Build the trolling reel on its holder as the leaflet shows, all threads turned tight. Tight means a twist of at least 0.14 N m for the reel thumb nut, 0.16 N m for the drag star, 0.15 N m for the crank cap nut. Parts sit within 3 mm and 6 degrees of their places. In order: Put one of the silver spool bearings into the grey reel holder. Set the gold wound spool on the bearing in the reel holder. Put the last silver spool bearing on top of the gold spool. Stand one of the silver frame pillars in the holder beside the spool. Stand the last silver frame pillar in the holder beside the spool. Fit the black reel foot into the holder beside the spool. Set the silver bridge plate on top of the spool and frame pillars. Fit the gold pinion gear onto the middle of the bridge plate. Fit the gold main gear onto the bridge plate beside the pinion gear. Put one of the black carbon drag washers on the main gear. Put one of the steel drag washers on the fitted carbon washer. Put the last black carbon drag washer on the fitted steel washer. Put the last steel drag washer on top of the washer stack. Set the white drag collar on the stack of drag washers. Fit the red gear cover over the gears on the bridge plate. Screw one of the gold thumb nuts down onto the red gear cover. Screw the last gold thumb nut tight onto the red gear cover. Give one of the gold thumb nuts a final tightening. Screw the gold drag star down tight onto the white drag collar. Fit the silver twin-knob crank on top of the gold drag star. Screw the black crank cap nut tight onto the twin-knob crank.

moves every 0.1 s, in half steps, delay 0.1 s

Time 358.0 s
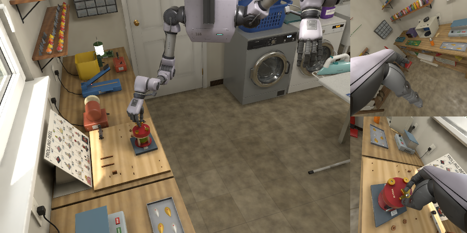C536 R430738570499600497458497409010t514527625i521559626m505544568r488542560l473539554e470711666 L609622505500600500524500597096t515512623i526395624m505394625r484394622l460398603e637567606

hold
Rt501503499i500497499
Rt500499500i500499500
Ri500501500
Rt500499500
Rt500499500i500501500
Rt500499500i500501500
Rt500496500i500505500
Rt500494500i501512499m500500503r500499503l500499503
Rt501492499i502514499m500500505r500499504l500499504
Rt501491500i501511500m500500505r500499504l500499504
Rt501493500i501507501
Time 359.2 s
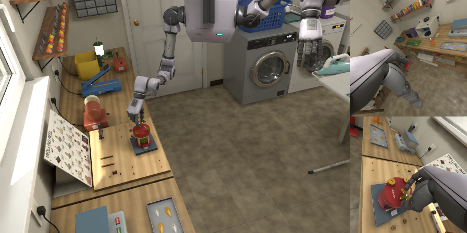C536 R430738570499600497458497409023t514519625i523572625m505544571r489541563l473538557e470711666 L609622505500600500524500597096t515512623i526395624m505394625r484394622l460398603e637567606

Rt500497500i500503500r500500502
Rm500500501l500500501
Rt500501500
R503502506
R510506517
R510508519
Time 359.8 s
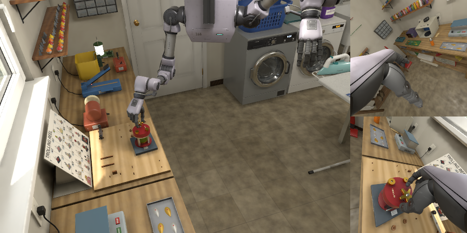C536 R430738570499600497458497409032t515514625i523578625m505544574r489540566l473538559e470711667 L609622505500600500524500597096t515512623i526395624m505394625r484394622l460398603e637567606

R502504514
R491500507
R485500506
R479500511
R474500519
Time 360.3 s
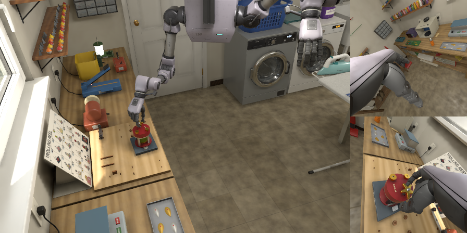C536 R430740574500600497458497409032t515514625i523578625m505544574r489540566l473538559e469711670 L609622505500600500524500597096t515512623i526395624m505394625r484394622l460398603e637567606

R479500529
R492500535
R504502536
R518502530i500496501
R529502521
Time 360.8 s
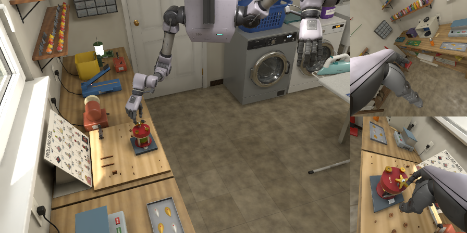C536 R427739581499600497458497409033t515514625i524582625m505544574r489540566l473538559e464710679 L609622505500600500524500597096t515512623i526395624m505394625r484394622l460398603e637567606

R535502510i500494500
R536500496
R532500482
R523500471
R512500464i500502500
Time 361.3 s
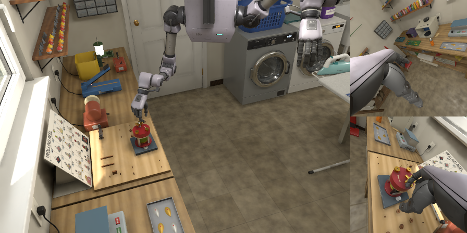C536 R435740582499600497458497409030t515514625i523575626m505544574r489540566l473538559e473712679 L609622505500600500524500597096t515512623i526395624m505394625r484394622l460398603e637567606

R497500462i500503500
R484500466i501505500
R473500477i501506500
R465500490i501506500
R464500502i501505500
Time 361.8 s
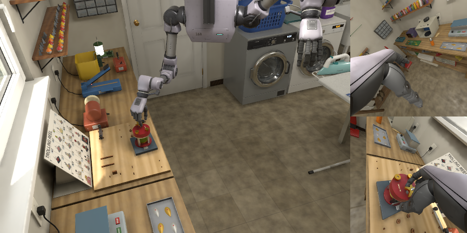C536 R434740574500600497458497409030t515515625i523576625m505544574r489540566l473538559e473712670 L609622505500600500524500597096t515512623i526395624m505394625r484394622l460398603e637567606

R468500516
R475502527500502500500
R486502536
R502500536i500498500
R514500535i500496500
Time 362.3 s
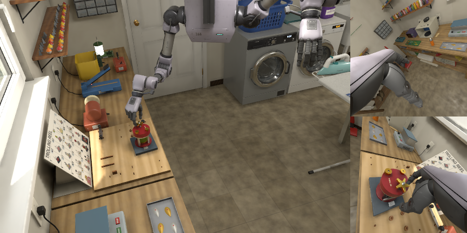C536 R426740578500600497458497409034t515515625i524583625m505544574r489540566l473538559e464710676 L609622505500600500524500597096t515512623i526395624m505394625r484394622l460398603e637567606

R525502525i500494500
R534502512i499493500
R536502498i500493500
R534500484
R525500473i500498500
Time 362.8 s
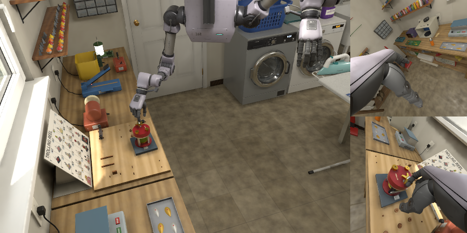C536 R433740584499600497457497410031t515514625i523577625m505544574r489540566l473538559e470712681 L609622505500600500524500597096t515512623i526395624m505394625r484394622l460398603e637567606

R516500466i500501500
R502500464
R488500465i501505501
R475500475
R466500486i501506501
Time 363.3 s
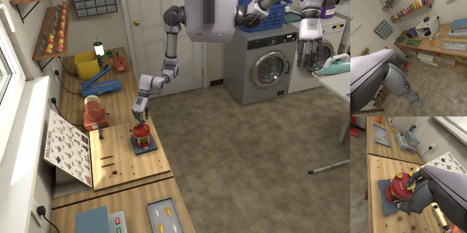C536 R435740576500600497458497410029t515515625i523573625m505544574r489540566l473538559e475712672 L609622505500600500524500597096t515512623i526395624m505394625r484394622l460398603e637567606

R464500500i501505500
R465500512i501505500
R473502523
R482502532i500500499
R496500537i500497500
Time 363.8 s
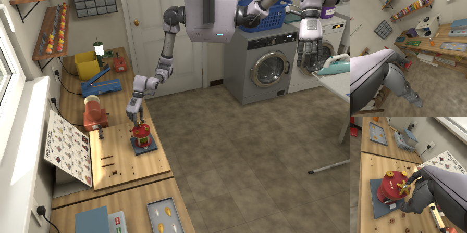C536 R427740576500600497458497409034t515515625i524583626m505544574r489540566l473538559e465711674 L609622505500600500524500597096t515512623i526395624m505394625r484394622l460398603e637567606

R510500535i500496500
R523502525i500494500
R532502516i499493500
R529502509i499493499
R516500502i500495499
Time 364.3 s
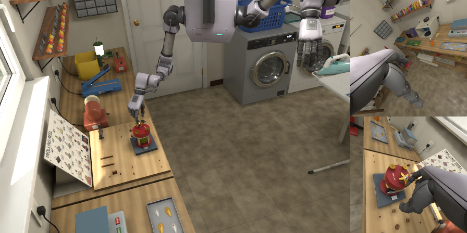C536 R430740584499600497457497410033t515514625i524581626m505544574r489540566l473538559e467711682 L609622505500600500524500597096t515512623i526395624m505394625r484394622l460398603e637567605

hold
R502500498i500499500
hold
R507500495i500501501
R521502487
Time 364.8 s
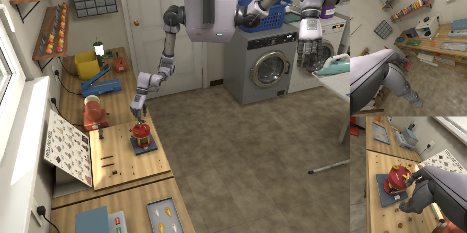C536 R432740584499600497457497410030t515514625i523575625m505544574r489540566l473538559e469712682 L609622505500600500524500597096t515512623i526395624m505394625r484394622l460398603e637567606

R525502477i500502501
R518502468i500503500
R504500463
R492500465i501505500
R479500472i501506500
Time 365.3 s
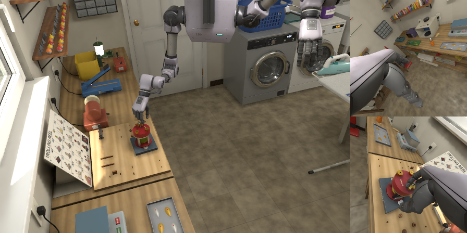C536 R436741578500600497457497410030t515515625i523574625m505544574r489540566l473538559e476712674 L609622505500600500524500597096t515512623i526395624m505394625r484394622l460398603e637567606

R468500482i501506500
R463500496i501505500
R465500508
R470500522
R482500532i500499500
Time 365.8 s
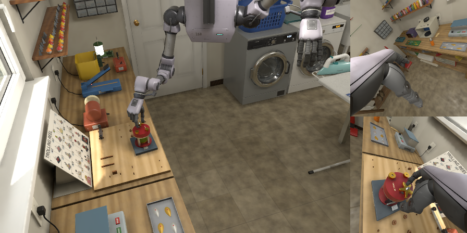C536 R429741574500600497458497409033t515515625i524582625m505544574r489540566l473538559e468711671 L609622505500600500524500597096t515512623i526395624m505394625r484394622l460398603e637567606

R494502537i500497500
R508502535i500496500
R519500528i500495500
R531502520i500494500
R535502506i499493500
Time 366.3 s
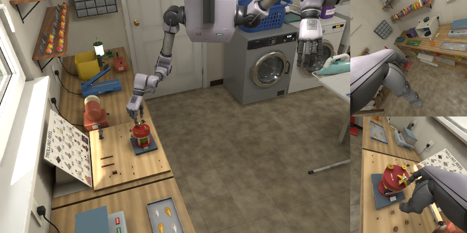C536 R428741583499600497457497410034t515514625i524583626m505544574r489540566l473538559e465711681 L609622505500600500524500597096t515512623i526395624m505394625r484394622l460398603e637567606

R537502491
R532500478i500496500
R522500469
R510500467i500502500
R501500472
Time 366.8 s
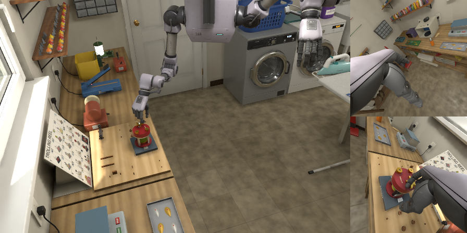C536 R436741580499600497457497410029t515514625i523573625m505544574r489540566l473538559e475713677 L609622505500600500524500597096t515512623i526395624m505394625r484394622l460398603e637567606

R496500482i501505501
R497500490i501506501
Ri501507501
Ri501506500
Ri501505500
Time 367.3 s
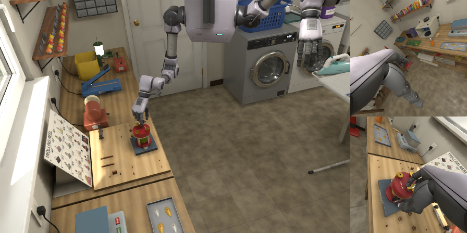C536 R436741576500600497458497409031t515515625i523576626m505544574r489540566l473538559e476712673 L609622505500600500524500597096t515512623i526395624m505394625r484394622l460398603e637567606

hold
R500498500t500503500i500499500
R500492500t500505500i500495500
R498488496500494500500t500506500
R482484486500470500500t500505500i500497500
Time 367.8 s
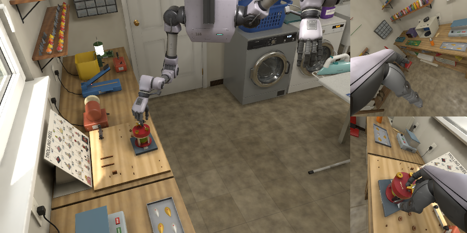C536 R436740576500600497458497409029t515517625i523577626m505544574r489540566l473538559e476712672 L609622505500600500524500597096t515512623i526395624m505394625r484394622l460398603e637567606

R465482476500446500500t500505499i499493499
R456484473500436500500t501523494i498476493m500500498r500500498l500500498
R463492474500442500500t504539485i497463483m500500497r500500497
R478506485498464500500t500495501i501506501m500500501r500500501l500500501
R492518497i502519506
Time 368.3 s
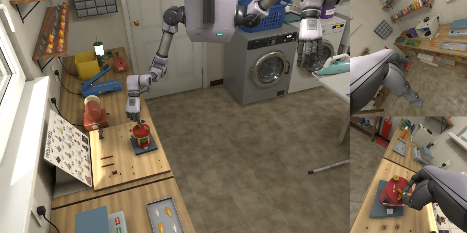C536 R428737570500600498500498400000t516542619i521552620m505544572r489540564l473538558e455707670 L609622505500600500524500597096t515512623i526395624m505394625r484394622l460398603e637567606

R500522502500498498500i501518506r500500502
R500522502t499486503
R503524506t498486503
Rt497485503
Rt497483503i500499499
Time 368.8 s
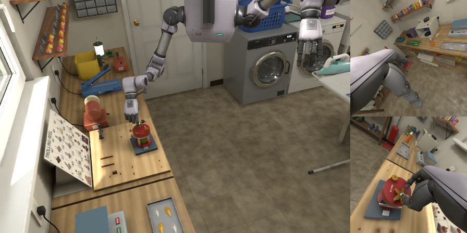C536 R427738569501600497506497400011t517532622i523571626m505544575r489540566l473538560e452706669 L609622505500600500524500597096t515512623i526395624m505394625r484394622l460398603e637567606

Rt497482503
Rt498489503i500497500
Rt498497502i499497500
Rt499498502i500496500
Rt498497502i499495500
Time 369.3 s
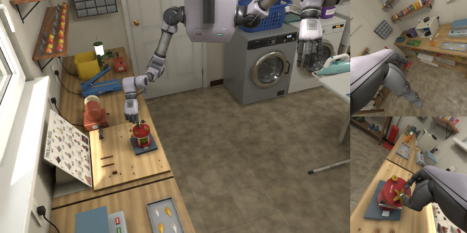C536 R427738569501600497506497400010t517531622i522568625m505544575r489540566l473538560e453706668 L609622505500600500524500597096t515512623i526395624m505394625r484394622l460398603e637567606

R503524508t498497502
Rt498497502i500501500
Rt498498502
Rt498498502
Rt498499502
hold
Rt498500501
Rt498501501
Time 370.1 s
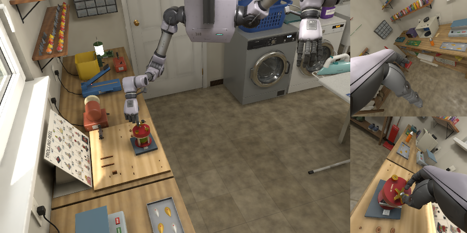C536 R427737569501600497506497400006t517534623i522566626m505544575r489540566l473538560e452706669 L609622505500600500524500597096t515512623i526395624m505394625r484394622l460398603e637567606

hold
hold
Rt498502501
hold
Rt498503500
